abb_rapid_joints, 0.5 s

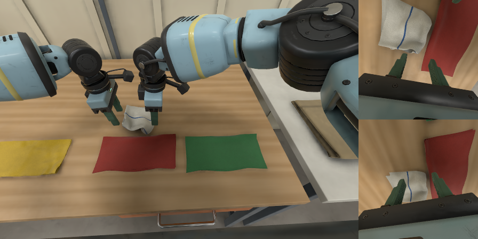R joints 130 -5 -121 66 -60 63 150, 552 60 912, 1 9 -100, -100 0 -1, 60. L joints 119 37 -102 91 96 -76 -37, 551 187 914, 1 -10 -99, -100 0 -1, 50. Torso joints 422. Base. Head -3 50. Camera 185 -2 1324, 63 -3 -77, -5 -100 0
T_ROB_R: MoveAbsJ [129.6,-4.7,-121.5,65.9,-59.7,63.2,149.7], vmax, fine, tool0;
T_ROB_R: g_MoveTo 60.2;
T_ROB_L: MoveAbsJ [119.1,37.4,-101.5,91.1,96.1,-76.1,-37.3], vmax, fine, tool0;
T_ROB_L: g_MoveTo 50.5;
Set_torso [421.9];
Set_base [0.0,0.0,0.0];
Set_head [-2.8,50.5];

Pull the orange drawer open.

T_ROB_R: MoveAbsJ [129.7,-4.4,-121.5,66.5,-59.8,63.0,149.9], vmax, fine, tool0;
T_ROB_L: MoveAbsJ [119.2,37.4,-101.5,91.4,96.0,-76.1,-36.9], vmax, fine, tool0;
Set_base [-73.8,-56.2,0.1];
